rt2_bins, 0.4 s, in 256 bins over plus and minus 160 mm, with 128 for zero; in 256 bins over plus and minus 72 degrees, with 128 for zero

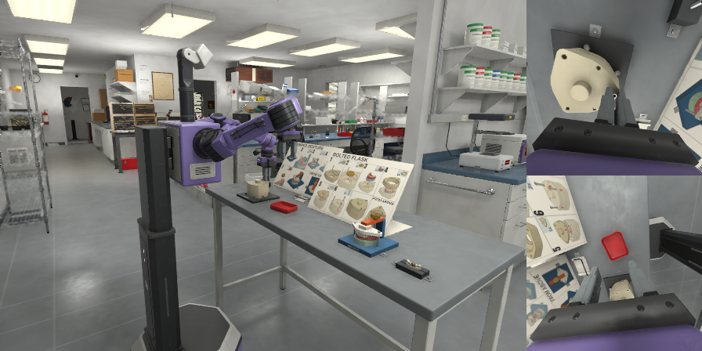R 431 -220 262, 0 0 -100, -100 -1 0, 50. L 491 41 96, 0 0 -100, 100 0 0, 9. Base. Camera -401 -1299 471, 53 82 -22, 84 -54 1

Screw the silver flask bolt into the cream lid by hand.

0 128 128 128 128 128 128 119 129 128 128 128 128 40 237 128 128 128
